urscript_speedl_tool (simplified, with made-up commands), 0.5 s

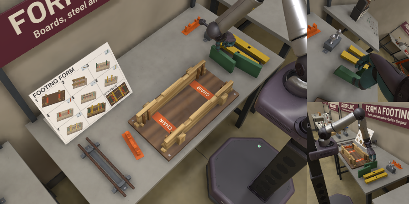R 337 1213 1072, 0 100 0, 75 0 66, 32, tips 15 23 124, 23 70 125, 7 70 125, -10 40 66, -22 39 59. Base. Camera 2154, -1 85 52, 100 1 0

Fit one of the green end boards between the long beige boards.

speedl(in_tool([-0.027, 0.000, 0.000, 0.00, 0.00, 0.01]), a=5)
rq_move(170)
set_thumb([0.000, 0.000, 0.000])
set_index([0.000, 0.000, 0.000])
set_middle([0.000, 0.000, 0.000])
set_ring([0.000, 0.000, 0.000])
set_little([0.000, 0.000, 0.000])
set_base([0.000, 0.000, 0.000])
